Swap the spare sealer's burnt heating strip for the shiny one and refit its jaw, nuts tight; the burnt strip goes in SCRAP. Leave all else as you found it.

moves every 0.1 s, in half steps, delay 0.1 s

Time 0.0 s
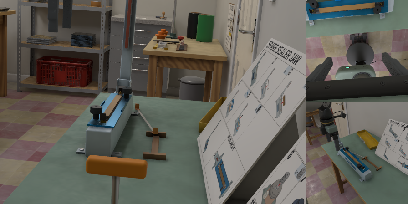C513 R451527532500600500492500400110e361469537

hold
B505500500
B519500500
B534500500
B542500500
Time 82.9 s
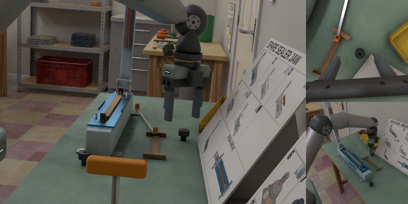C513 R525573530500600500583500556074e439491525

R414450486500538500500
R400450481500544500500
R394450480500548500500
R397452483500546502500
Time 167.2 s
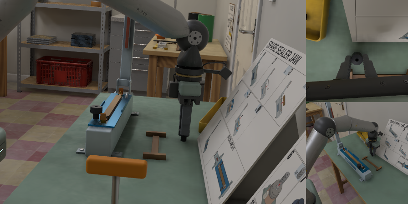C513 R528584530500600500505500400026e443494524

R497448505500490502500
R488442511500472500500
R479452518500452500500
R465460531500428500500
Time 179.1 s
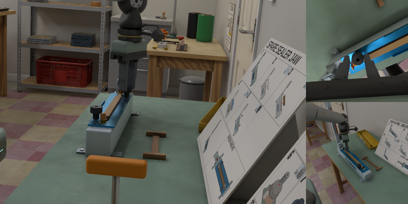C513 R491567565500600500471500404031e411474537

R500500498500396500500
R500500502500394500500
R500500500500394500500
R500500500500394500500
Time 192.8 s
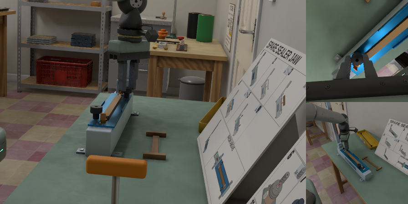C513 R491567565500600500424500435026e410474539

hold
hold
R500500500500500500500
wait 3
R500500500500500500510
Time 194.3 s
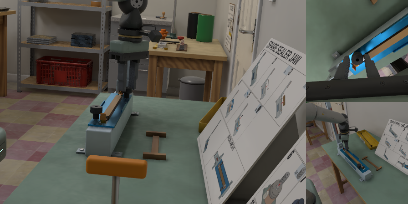C513 R491567565500600500457500410032e411474538

R500500500500394500500
R500500500500394500500
R500500500500394500500
R500500500500396498500
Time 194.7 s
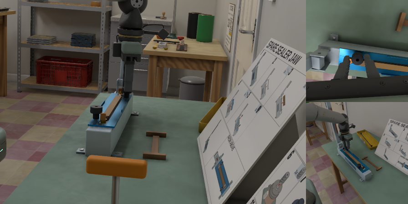C513 R491567565500600500535501406032e412475536

R500500500500396498500
R500500500500394500500
R500500500500394500500
R500500500500396500500
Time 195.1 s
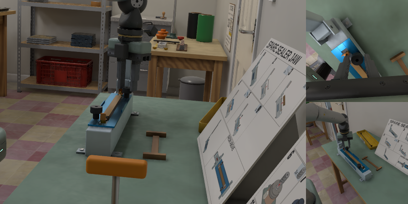C513 R491567565500600500592500460032e412475534

R500500500500396500500
R500500500500394500500
R500500500500394500500
R500500500500396500500
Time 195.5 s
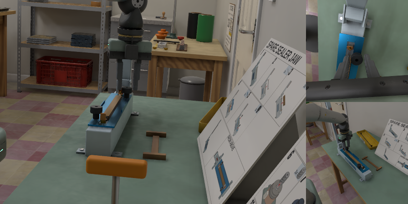C513 R491567565500600500592500538032e413475532

R500500500500396500500
R500500500500396500469e506504478
R500500500500422498500
R502500502502466498500
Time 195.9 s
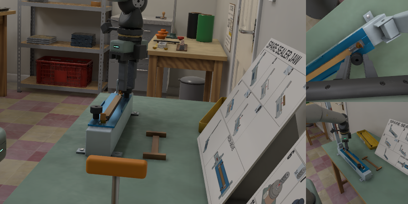C513 R490567565499600500549501587026e414476529

R502500502502492500500
hold
R502500502502528498500
R502500502500572498500
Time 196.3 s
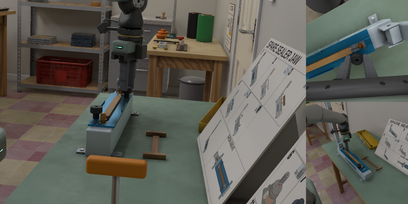C513 R490567565499600500548500588026e414476528

R502500502500598498500
R502500502500606500500
R502500502500608500500
R502500500500608500500
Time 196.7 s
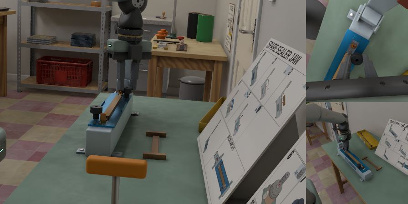C513 R490567565500600500592500539026e413475531

R500500500500606500500
R500500500500606500500
R500500500500606500500
R500500500500606500500
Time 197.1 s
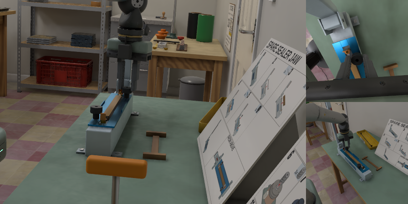C513 R491567565500600500588500452026e412475535

R500500500500606500500
R498500500500604500500
R498500500500606500500
R498500500500606500500
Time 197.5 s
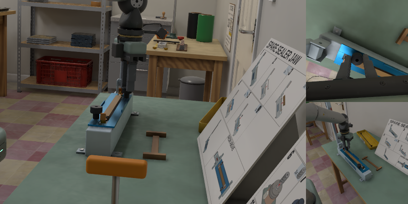C513 R491567565500600500526500403026e411474537

R498500502500604502500
R498500502500604502500
R498500502500606500500
R498500502500606500500
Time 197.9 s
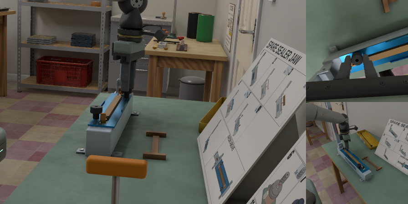C513 R491567565500600500449500414026e411474539

R499500504500578500500
R499500504500534502500
hold
hold
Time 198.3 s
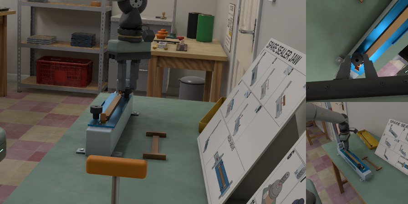C513 R491567564500600500422500437026e410474540

R500500500500500500500
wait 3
R500500502500498500510
R500500500500500500505
R500500500500500500500
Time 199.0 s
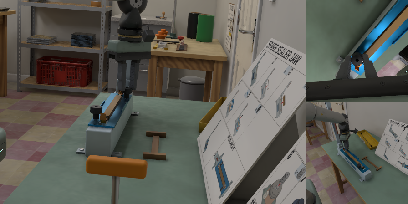C513 R491567565500600500422500438031e410474540

R500500500
R500500500500494500500
R500500502500458500500
R498500502500418500500
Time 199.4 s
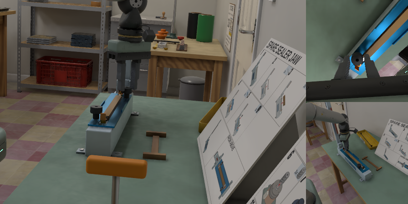C513 R491567565500600500431500428031e410474540

R498500502500400500500
R500500500500396500500
R500500500500394500500
R500500500500394500500
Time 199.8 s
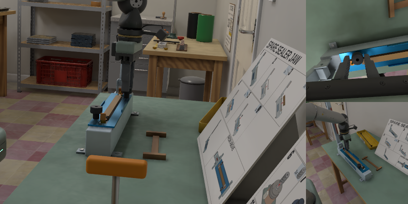C513 R491567565500600500502500400031e411474538

R500500500500394500500
R500500500500396500500
R500498500500396500500
R500500500500394500500
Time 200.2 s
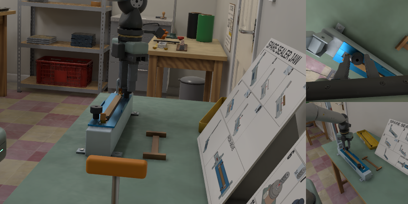C513 R491567565500600500573500432031e412475536

R500500500500394500500
R500500500500396500500
R500500500500394500500
R500500500500394500500
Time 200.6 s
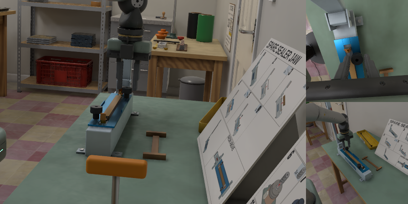C513 R491567565500600500600500495031e412475534

R500500500500396500500
R500500500500396500500
R500500500502394500500
R500500500502400500469
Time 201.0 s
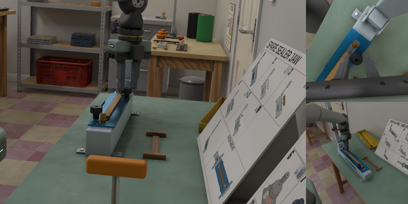C513 R491567565499600500573500568031e413475532

R500500500500436498500
R500500500500476498500
hold
R500500502500506500500
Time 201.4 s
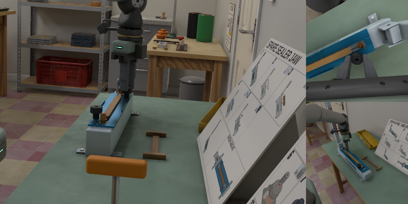C513 R490567565500600500541500591026e414475530

R500500502500542500500
R500500502500582500500
R500500502500602500500
R500500502500606500500
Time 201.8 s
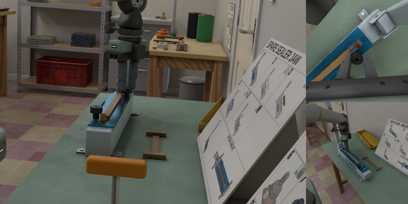C513 R491567565500600500574500568026e413475531

R500500502500606500500
R500500502500608500500
R500500502500608500500
R500500502500606500500
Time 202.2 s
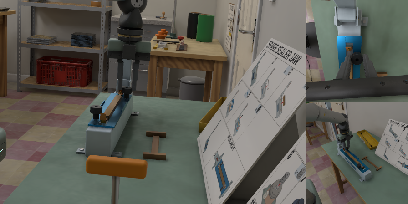C513 R491567565500600500599500484026e412475535

R500500502500606500500
R500500502500606500500
R500500502500606500500
R500500502502604500500
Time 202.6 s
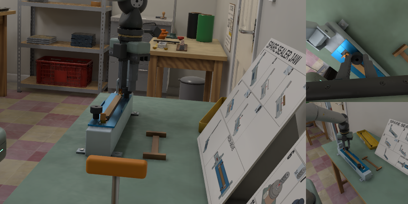C513 R491567565500600500565500424026e412475537

R500500502502604500500
R500500502500606500500
R500500502500606500500
R500500502500606500500
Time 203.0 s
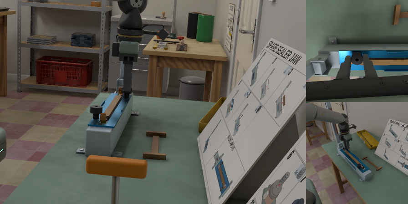C513 R491567565500600500481500402026e411474539

R500500502500606500500
R498500502502602500500
R499500504502568500500
R500500502500528500500
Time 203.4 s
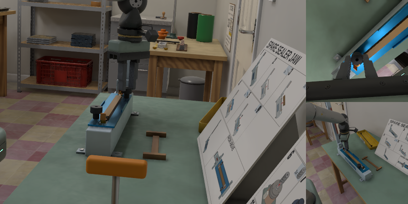C513 R490567565500600500424500434026e410474541

hold
hold
R502500502502502500510
R502500502502502500505
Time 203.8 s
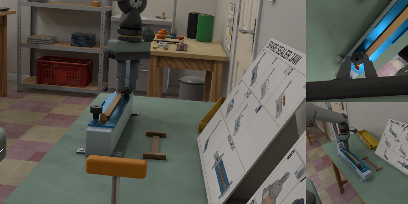C513 R490567565500600500423500437031e410474541

R500500500500496500500
R500500500500460500500
R500500500500418500500
R500500498500398500500
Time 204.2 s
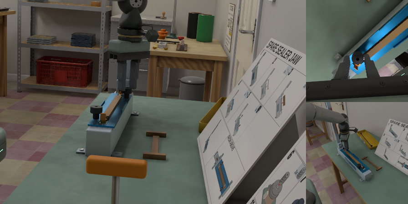C513 R491567565500600500446500416031e411474540

R500500500500396500500
R500500500500394500500
R500500500500394500500e503500485
R500500498500394500500
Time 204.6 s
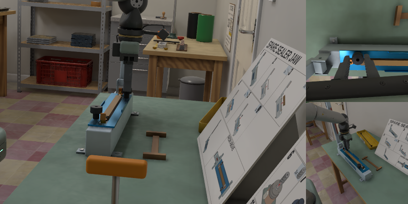C513 R491567565500600500523500403031e411474538

R500500498500394500500
R500500502500394500500
R500500500500396498500
R500500500500394498500
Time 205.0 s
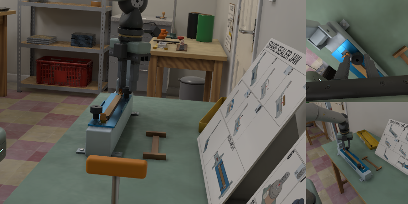C513 R491567565500600500586500448031e412475536

R498498500500394500500
R500500500500394500500
R500500500500394500500
R500500500500394500500
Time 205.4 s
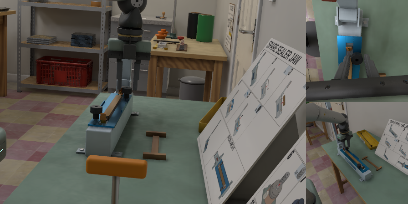C513 R491567565500600500596500527031e412475533

R500502500500400500500
R500510500500436500500
R500520500500476500500
R500522500
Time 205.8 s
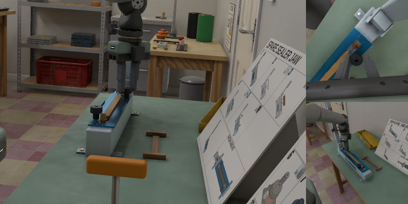C513 R491569565500600500572500569031e414475531

R500518500
R500510500
R500506500500500500469
hold
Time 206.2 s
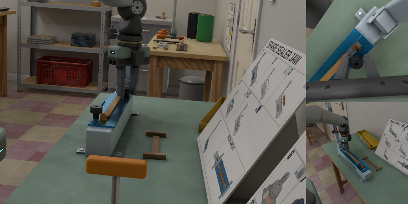C513 R490571565500600500572500569030e415476531

hold
hold
R502506502500504500500
R502506502500532500500
R502506502502562500500
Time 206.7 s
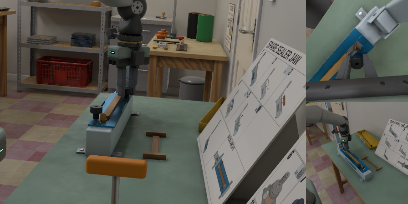C513 R490571565500600500575500566026e415476532

R502506502500578500500
R502506502500582500500
R500506502500582500500
R500506500500580500500
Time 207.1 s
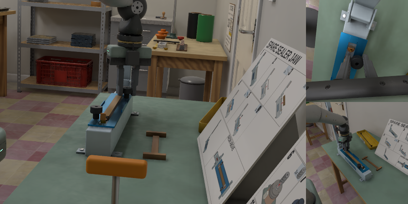C513 R491571565500600500599500516026e414475534

R500506500500552500500
R500506500502522500500
hold
hold
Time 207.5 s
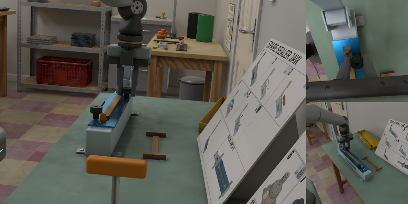C513 R491571565500600500599500486026e414475535

R500500500500500500500
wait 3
R500500500500500500510
R500500500500500500506
hold
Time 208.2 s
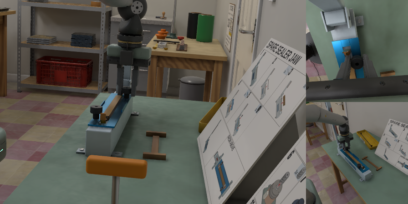C513 R491571565500600500599500486034e414475535

hold
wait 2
R500490500
R500480500500494500500
R500480500500454500500
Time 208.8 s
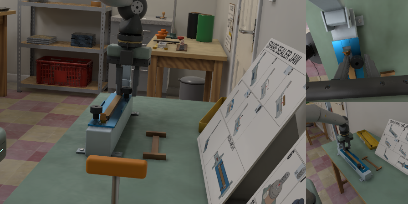C513 R491569565500600500599500486032e413475535

R500486500500410500500
R500494500500390500500
R500498500500386500500
R500500500502386500500
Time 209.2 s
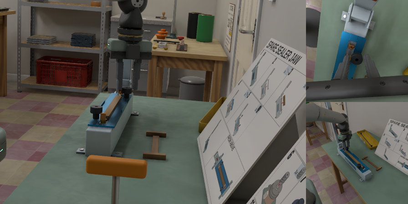C513 R491567565500600500586500550032e413475533

R500502500502396500500
R500512500500436500500
R500522500500476500500
R500522500500496500500
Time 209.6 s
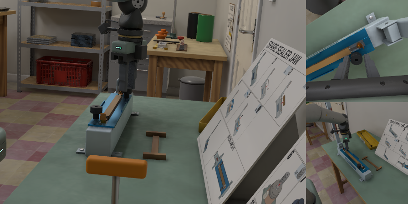C513 R491568565500600500543500590032e414475531

R500518500
hold
R500506500500500500468
hold
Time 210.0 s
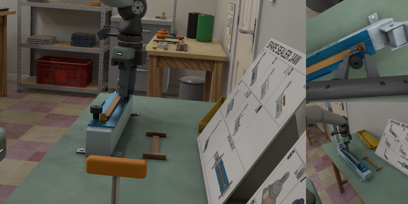C513 R490571565500600500541500591028e415476530

hold
hold
R500506502502508500500
R500506502502536500500
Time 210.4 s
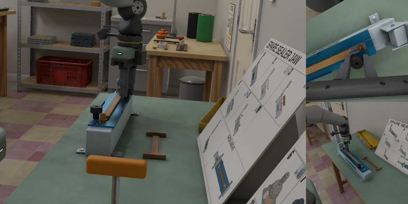C513 R490571565500600500543500590026e415476531

R500506502500568500500
R500506502500586500500
R500506502500590500500
R500506502502588500500
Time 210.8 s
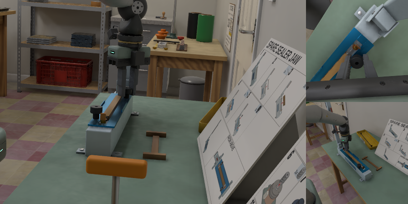C513 R491571565500600500584501554026e415476533

R501504504502588500500
R499506504500588500500
R499506506502584500500
R499504506502556500500
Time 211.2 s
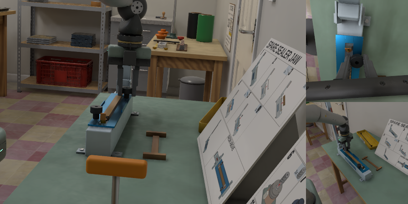C513 R491571564500600499600500502026e414475535

hold
hold
hold
R500500500500500500500
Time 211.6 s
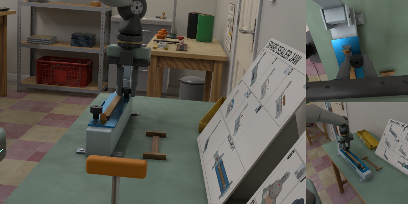C513 R490571564500600499599500486025e413475536

hold
hold
hold
R500500502500498500510
R500500502500500500506
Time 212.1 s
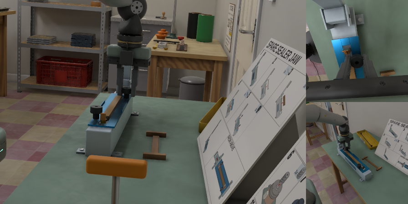C513 R491571564500600499599500486026e413475536

R500500500500500500500
hold
hold
hold
hold
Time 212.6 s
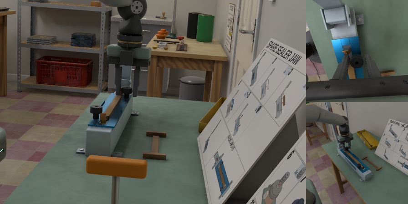C513 R491571564500600499599500487035e413475536

hold
hold
hold
R501482504502502500500
R501460504502504500500
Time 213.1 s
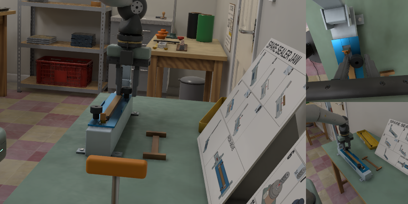C513 R491569565500600500599500486031e413475536

R498444500
R496440491500504500500
R492446469500508500500
R487458443500516500500
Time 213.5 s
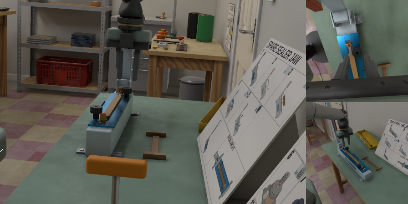C513 R490558563500600500599500483031e409474536

R480472418500522500500
R475480401500528500500
R470484390500532502500
R469484382500532502500
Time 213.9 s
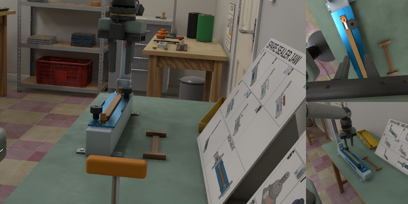C513 R485552541500600500593500462031e397471533

R469486384500532500500
R472486389500532500500
R475492405498526500500
R481502424498520500500
